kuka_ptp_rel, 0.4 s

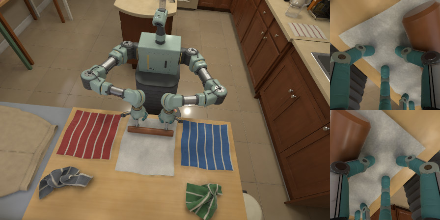R joints 97 26 -93 105 -118 106 45, 469 -84 875, 0 0 -100, -100 0 0, 43, tips 0 -28 147, 25 16 147, -25 16 147. L joints 94 28 -89 105 -123 111 42, 470 95 875, 0 0 -100, 100 0 0, 41, tips 0 29 146, 25 -15 146, -25 -14 146. Torso joints 257. Base. Camera 1054 59 1848, -58 2 -82, -7 99 7

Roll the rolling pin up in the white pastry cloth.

R: PTP_REL {A1 -0.01, A2 -0.02, A3 -0.05, A4 -0.24, A5 0.03, A6 -0.03, A7 -0.21}
R: GRIP(39.3)
R: SET_thumb({thumb_x 0.0, thumb_y 2.8, thumb_z -1.1})
R: SET_index({index_x -4.4, index_y -5.6, index_z -2.1})
R: SET_middle({middle_x 4.0, middle_y -4.2, middle_z -1.4})
L: PTP_REL {A1 -0.01, A2 -0.02, A3 -0.01, A4 -0.08, A5 0.01, A6 -0.01, A7 -0.06}
L: GRIP(40.4)
L: SET_thumb({thumb_x 0.0, thumb_y -1.2, thumb_z 0.6})
L: SET_index({index_x -2.9, index_y 2.7, index_z -0.1})
L: SET_middle({middle_x 2.9, middle_y 1.7, middle_z -0.1})
